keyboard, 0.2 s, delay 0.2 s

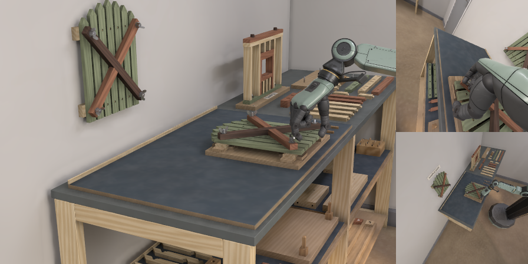R 316 488 1525, 0 100 0, -91 0 -41, 38, tips 20 16 141, 20 92 142, 8 53 89, -13 48 79. Base. Camera 580, -1 29 96, 100 2 0

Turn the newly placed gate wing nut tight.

> a13 w12 q4 z2 index 1 2 -1
